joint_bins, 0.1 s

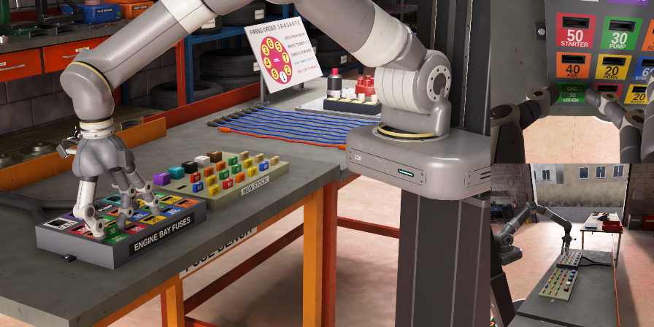R joints -5 50 -43 90 18 69 89, 599 -245 47, -6 2 -100, -92 -38 5, 33, tips 0 -30 176, 30 103 173, 0 27 178, -30 100 174. Torso joints 773. Base. Camera 1146 989 563, -55 -79 -29, -82 58 -2

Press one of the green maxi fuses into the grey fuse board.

126 126 127 130 128 127 129 57 128 128 128 128 131 126 128 128 128 128 133 124 128 128 128 128
